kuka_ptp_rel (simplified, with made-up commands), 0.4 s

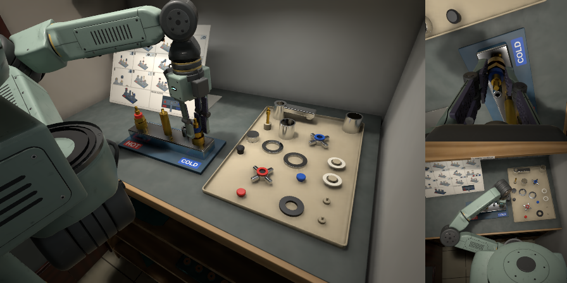R joints -84 110 66 130 59 95 -133, 538 68 88, 0 0 -100, -99 15 0, 25. Torso joints 582. Base. Camera 190 -288 403, 61 53 -59, 61 -79 -9

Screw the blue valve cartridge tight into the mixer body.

PTP_REL {A1 1.07, A2 -2.22, A3 -0.81, A4 0.04, A5 0.98, A6 2.16, A7 9.95}
GRIP(17.3)
